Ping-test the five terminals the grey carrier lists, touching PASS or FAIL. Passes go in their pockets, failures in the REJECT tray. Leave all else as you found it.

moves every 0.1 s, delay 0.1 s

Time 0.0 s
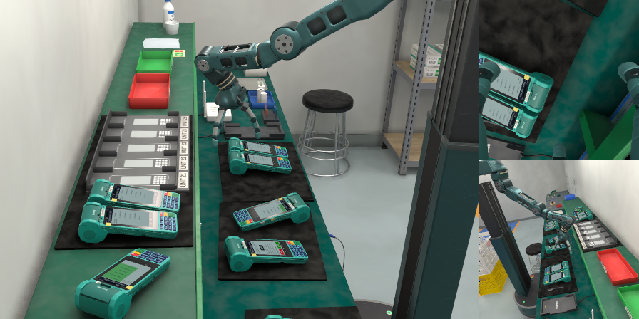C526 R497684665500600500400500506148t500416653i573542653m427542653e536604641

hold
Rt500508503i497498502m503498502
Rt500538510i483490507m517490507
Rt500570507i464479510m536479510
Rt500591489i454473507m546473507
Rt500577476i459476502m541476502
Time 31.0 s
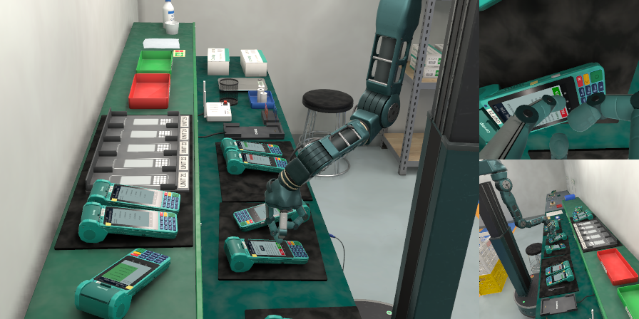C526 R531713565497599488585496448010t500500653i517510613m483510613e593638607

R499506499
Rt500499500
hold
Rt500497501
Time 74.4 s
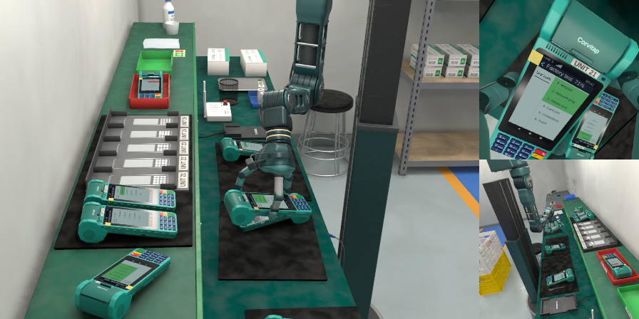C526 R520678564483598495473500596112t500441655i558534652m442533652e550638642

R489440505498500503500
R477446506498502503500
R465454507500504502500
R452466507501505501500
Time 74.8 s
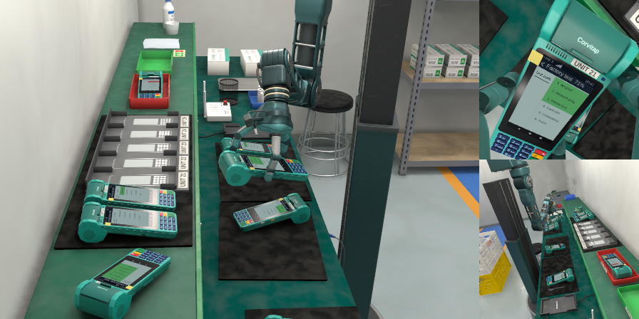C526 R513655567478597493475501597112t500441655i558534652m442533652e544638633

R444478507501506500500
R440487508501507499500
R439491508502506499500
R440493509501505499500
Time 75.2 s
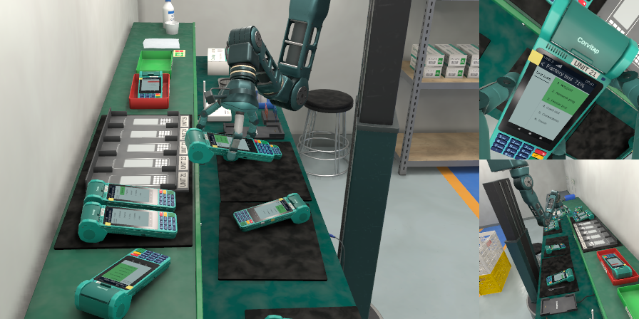C526 R489647570479598497483499599112t500441655i558534652m442533652e530634624

R440495510500504499500
R440497510500504499500
R440499510499503499500
R441502511499503500500
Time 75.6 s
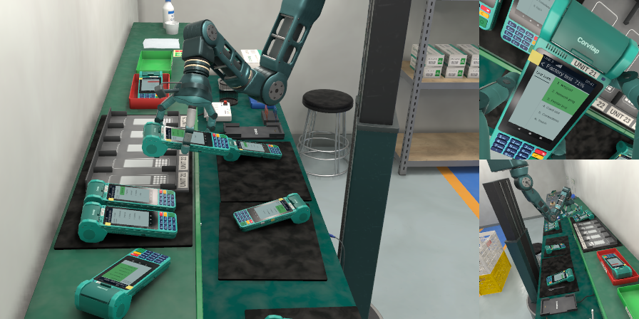C526 R464646574482598500489498599112t500441655i558534652m442533652e514627621

R443506511499503500500
R450516510
R460525508499501500500
R478529505
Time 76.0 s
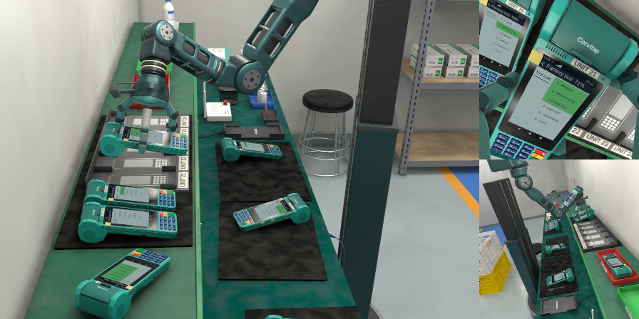C526 R443650578483599499492499600112t500441655i558534652m442533652e504622622

R492525502
R501515500
R502504499
hold
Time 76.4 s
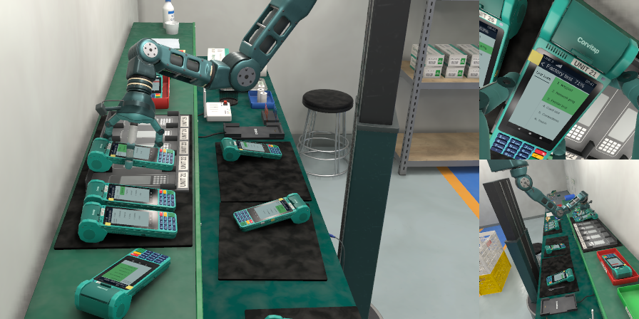C526 R436661579483599499493500600112t500441655i558534652m442533652e503621623

hold
hold
hold
hold
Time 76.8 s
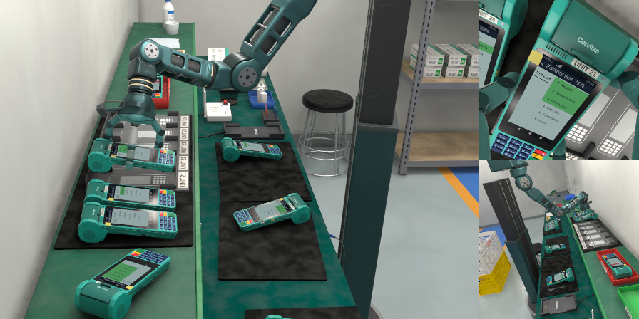C526 R436661579483599499493500600112t500441655i558534652m442533652e503621623

R502498500
hold
hold
hold
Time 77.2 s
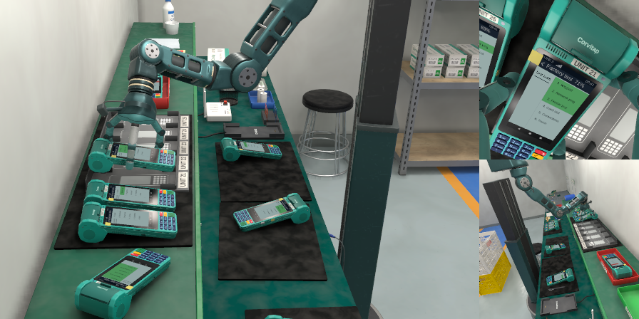C526 R437660579483599499493500600112t500441655i558534652m442533652e503621623

R499505500498500500500
R497512499496499500500
R498515499
R499514500
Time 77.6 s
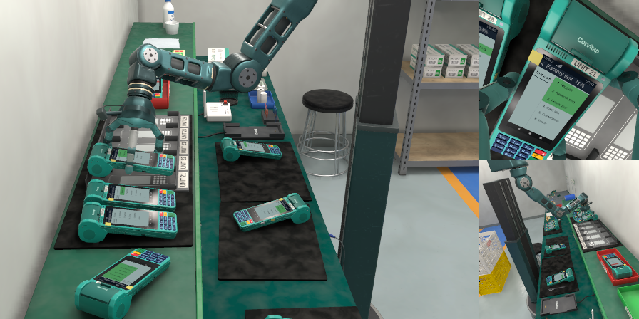C526 R436664578483598496492503600112t500441655i558534652m442533652e504622624

R501512500
R501510500
R501507500
R500505500
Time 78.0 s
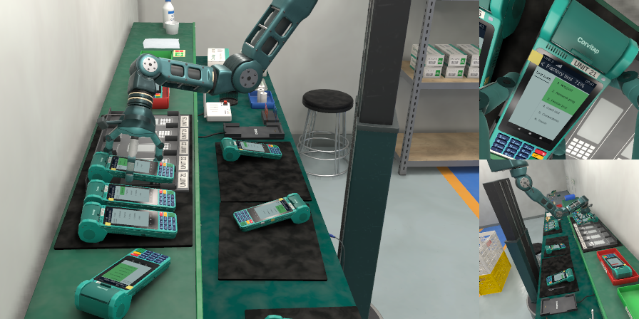C526 R436670578483598496492503600112t500441655i558534652m442533652e504622624

R500503500
R500501500
hold
hold
R500500501t500514500i499499500m501500500
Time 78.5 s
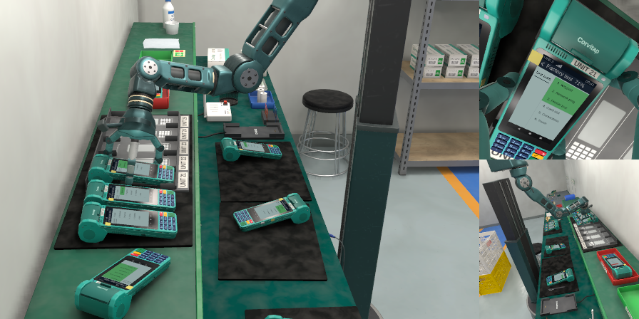C526 R436671578483598495492503600113t500441655i559534652m442534652e504622625

Rt500501500i500500501
Rt500499500i501500500m499500500
R501500502t500499500i501500500m499501500
R501499502t500499500i502501500m498501500
Rt500499500i503501500m497502500
Rt500498500
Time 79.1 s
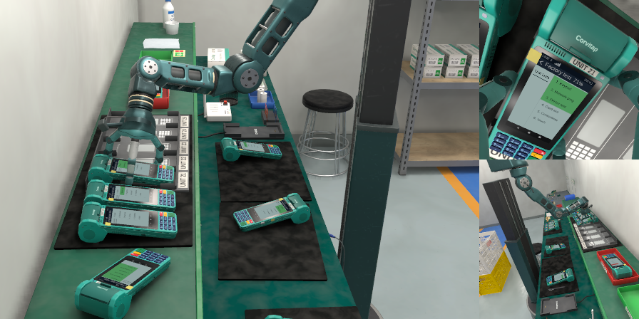C526 R436671579483598495492503600119t500437655i561535652m440535652e505623625

R500500501t500498500i501500500
hold
hold
R500491500
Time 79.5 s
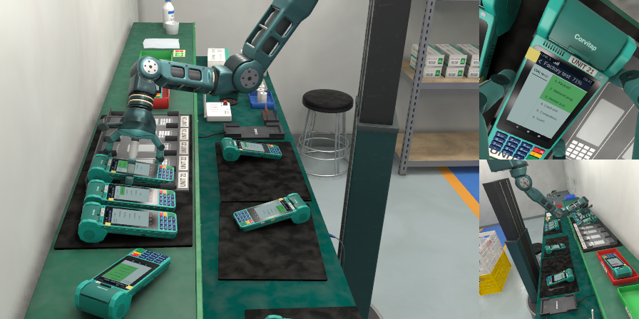C526 R436671579483598495492503600122t500435655i562536652m438536652e505623625

R500483501
R499478501t500499500
R498477502498501499500t500497499
R490474509492504495500t500497498
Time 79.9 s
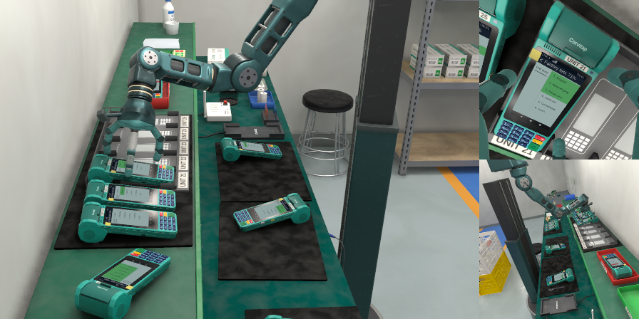C526 R436664579483598495492504600123t500434655i562536652m438536652e504622625

R481473516486507492500t500497498m501500501
R477476520484509490500
R480481519486508491500t500498499
R488489511491505495500
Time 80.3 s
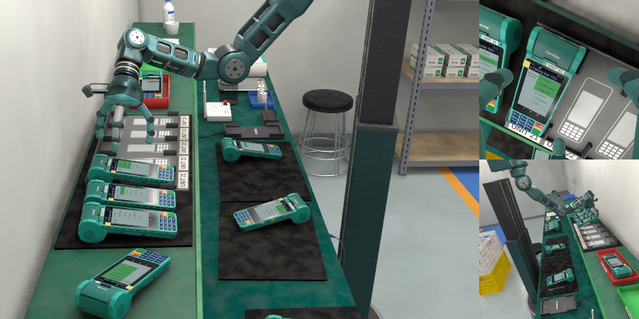C526 R428652586494597476505525597125t500430653i562536652m439535653e494617632

R496496503i499500500
R501500499500500500500
hold
B500500501
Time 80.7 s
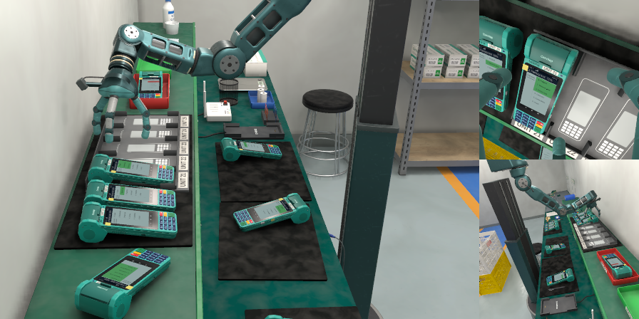C526 R427651587495596473507527596125t500429653i561535652m439535653e494616633

B497500510
B491500528
R501499499 B485499546
R503498496 B482499558
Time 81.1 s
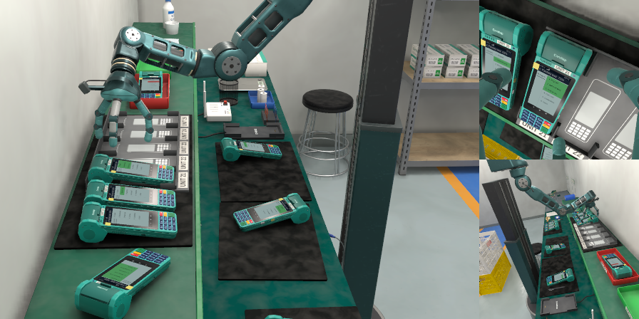C526 R433652577497596472500528596125t500430653i561535652m439535653e498616627

R504498496 B481499561
B482499556
B485499544
B491500525
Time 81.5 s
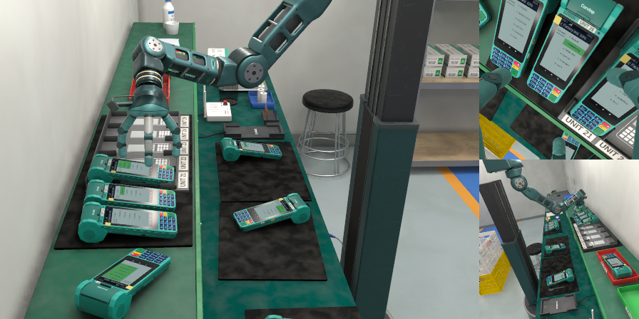C526 R453651555501596473486527595125t500429653i561535652m439535653e506616616

R497501503
hold
hold
hold
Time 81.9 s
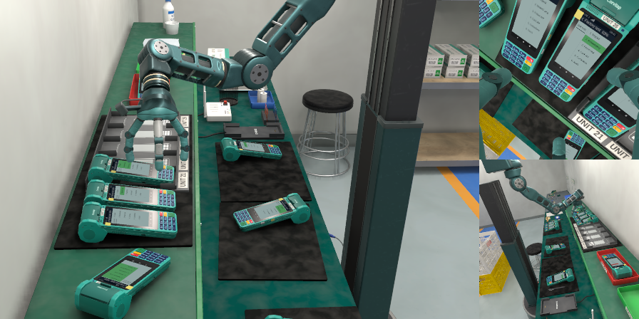C526 R456651553502596473483527595125t500429653i561535652m439535653e510616613

R501499500
hold
hold
hold
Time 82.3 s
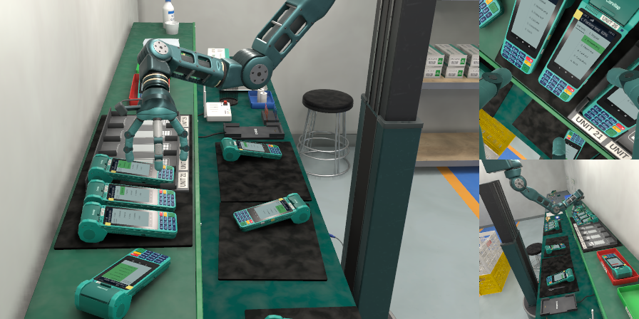C526 R456651553502596473483527595125t500429653i561535652m439535653e509616614

hold
R491503498504501502500
R481507496508502505500
R472513494512504508500
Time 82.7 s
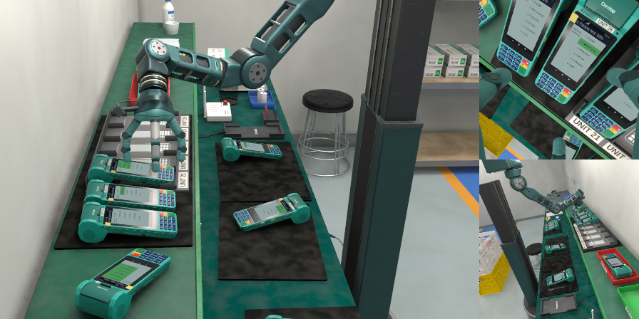C526 R452653552498598478484522596125t500429653i561535652m439535653e508613611

R467519494515505511500
R472522495513504510500
R482521497510503508500
R492514499505502505500
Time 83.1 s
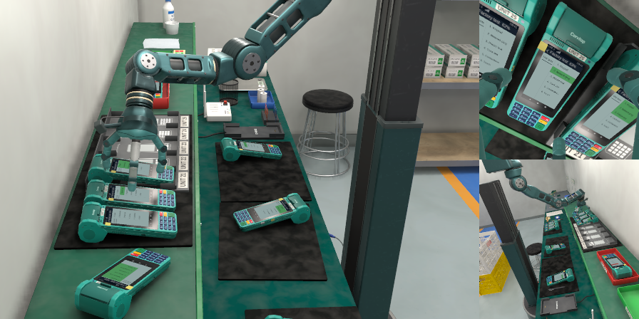C526 R441660550486599495488503599125t500429653i561535652m439535653e504607605

hold
hold
hold
hold
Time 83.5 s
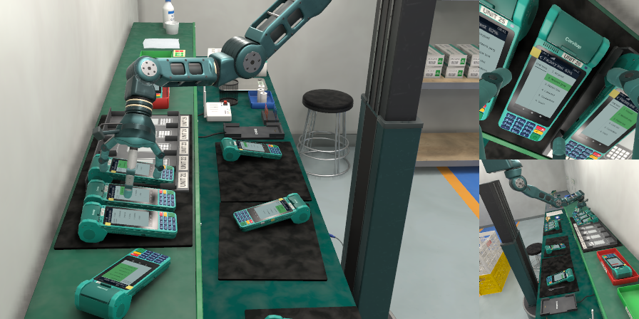C526 R440663550483599498489500599125t500429653i561535652m439535653e504606604

hold
hold
R499500500
hold
